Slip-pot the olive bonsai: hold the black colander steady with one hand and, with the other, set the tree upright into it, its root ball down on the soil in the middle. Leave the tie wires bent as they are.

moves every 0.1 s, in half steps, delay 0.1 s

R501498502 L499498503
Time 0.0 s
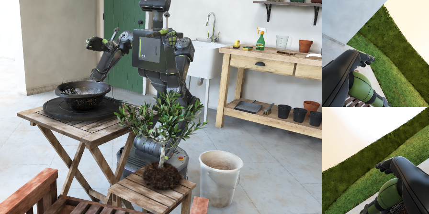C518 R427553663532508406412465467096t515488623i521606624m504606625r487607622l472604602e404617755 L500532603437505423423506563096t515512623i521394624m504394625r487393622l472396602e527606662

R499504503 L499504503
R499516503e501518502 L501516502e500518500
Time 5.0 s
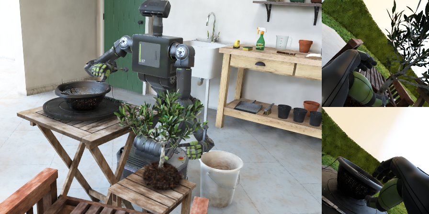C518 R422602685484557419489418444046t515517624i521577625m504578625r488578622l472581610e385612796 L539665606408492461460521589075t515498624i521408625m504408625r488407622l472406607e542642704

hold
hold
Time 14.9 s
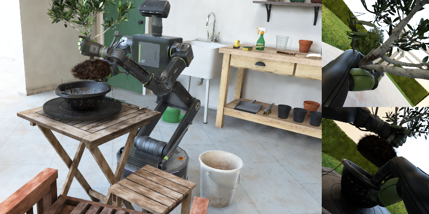C518 R426604672483557419489418444009t515534623i521552625m504563625r487560621l473554609e389618782 L403547651435489576573521565000t534435602i521458564m505460563r490462559l479461554e507602660

hold
hold
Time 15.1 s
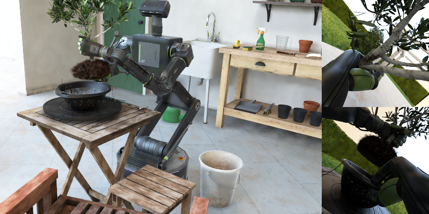C518 R426604672483557419489418444009t515534623i521552625m504563625r487560621l473554609e389618782 L403547651435489576573521565000t534435602i521458564m505460563r490462559l479463556e507602660

Ll500500499
hold
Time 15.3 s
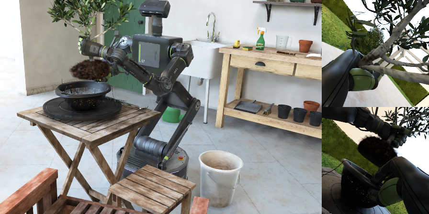C518 R426604672483557419489418444009t515534623i521552625m504563625r487560621l473554609e389618782 L403547651435489576573521565000t534435602i521458564m505460563r490462559l479464556e507602660

Lt500498498l499500499
Ll499499499
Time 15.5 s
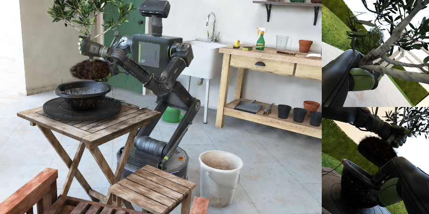C518 R426604672483557419489418444009t515534623i521552625m504563625r487560621l473554609e389618782 L403547651435489576573521565000t534435602i521458564m505460563r490462559l479464556e507602660

L499496503497500495500l499499498
L490510503500500496500
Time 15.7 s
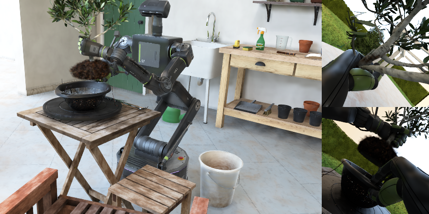C518 R426604672483557419489418444009t515534623i521552625m504563625r487560621l473554609e389618782 L403547651435489576573521565000t534434601i521458564m505460563r490462559l478464556e507602660

L480522504503500496500l500499498
L473532505505500497500l500498497
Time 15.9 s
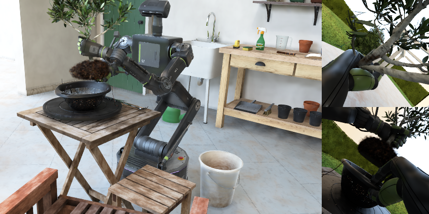C518 R426604672483557420489418444009t515534623i521552625m504563625r487560621l473554609e389618782 L402549651435489575573520566000t534434601i521458564m505460563r490462559l478463556e507603661

L473534505505502497500
L478540505505502497500
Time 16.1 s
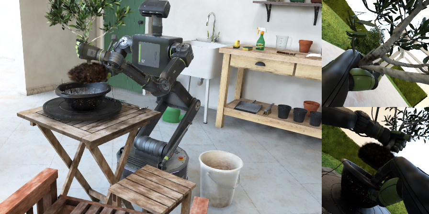C518 R426604672483557419489418444009t515534623i521552625m504563625r487560621l473554609e389618782 L398554651436485575573518566000t534434601i521458564m505460563r490462559l478462555e503606664

L484542504503500496500
L492546502t500498499
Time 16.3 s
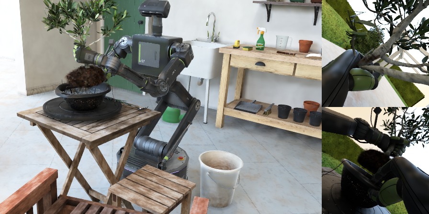C518 R426604672483557419489418444009t515534623i521552625m504563625r487560621l473554609e389618782 L396559652436483575573516566000t534434601i521458564m505460563r490462559l478462555e502608667

L500546496l501500497
L501544490
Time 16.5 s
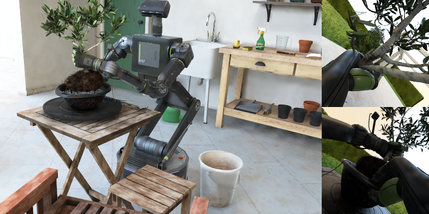C518 R426604672483557419489418444009t515534623i521552625m504563625r487560621l473554609e389618782 L395563651436482575573516567000t534434601i521458564m505460563r490462559l478462555e502610668

L502538487
L502530492491500496500
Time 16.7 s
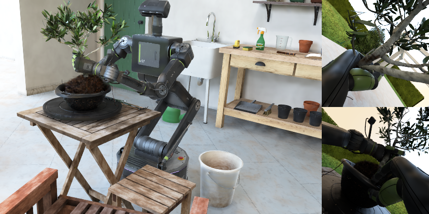C518 R426604672483557419489418444009t515534623i521552625m504563625r487560621l473554609e389618782 L395570650436482574573515567000t534435602i521458564m505460563r490462559l478462555e502612671

L503528496486500496500
L504522498484502495500l501500497
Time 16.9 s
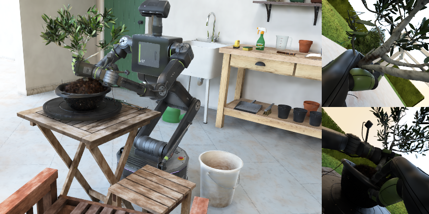C518 R426604672483557419489418444009t515534623i521552625m504563625r487560621l473554609e389618782 L395574649436484575573517566000t534434602i521458564m505460563r490462559l478462555e502613671

L503518501484500495500
L503512501488500495500t500499499
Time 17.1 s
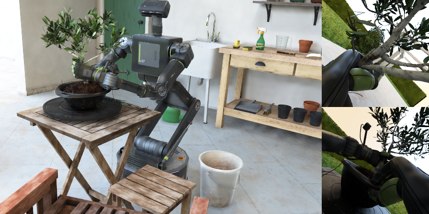C518 R426604672483557419489418444009t515534623i521552625m504563625r487560621l473554609e389618782 L395576649436486575573519566000t534434602i521458564m505460563r490462559l478462555e502613672

L504510498493500495500
L503508496
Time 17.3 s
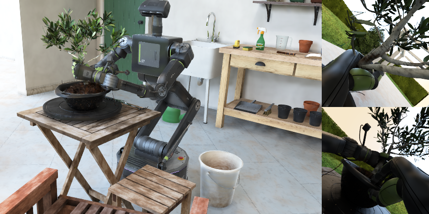C518 R426604672483557419489418444009t515534623i521552625m504563625r487560621l473554609e389618782 L395578650436489576573521565000t535434602i521458564m505460563r490462559l478462555e502613672

hold
hold
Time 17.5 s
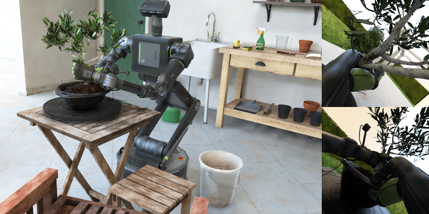C518 R426604672483557419489418444009t515534623i521552625m504563625r487560621l473554609e389618782 L395578649436489576573522565000t535435602i521458564m505460563r490462559l478462554e501613672

hold
hold
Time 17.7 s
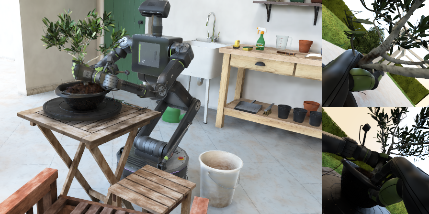C518 R426604672483557419489418444009t515534623i521552625m504563625r487560621l473554609e389618782 L395578649436490576573522565000t535435601i521458564m505460563r490462559l478462554e501613672

Lt499500500l500501500
Lt499503503i500504506m500500502
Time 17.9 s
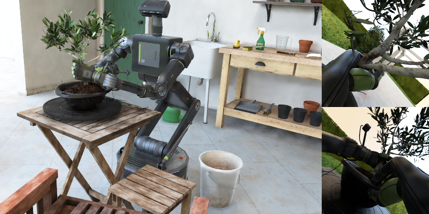C518 R426604672483557419489418444009t515534623i521552625m504563625r487560621l473554609e389618782 L395578649436490576573522565000t535435602i521458564m505460563r490462559l478462554e501613671

Lt499517515i500505531m500501518r500502506l500501502
Lt490546524i501482555m500484546r499498535l501505518
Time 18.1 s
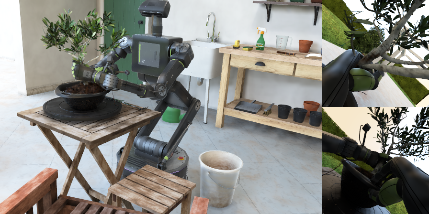C518 R426604672483557419489418444009t515534623i521552625m504563625r487560621l473554609e389618782 L395579649436490576573522565000t535438604i521461568m505460565r490462559l478462555e502613671

Lt486562518i501441553m499456556r497467559l499489544
Lt484555506i501432529m499437540r497433552l494452550
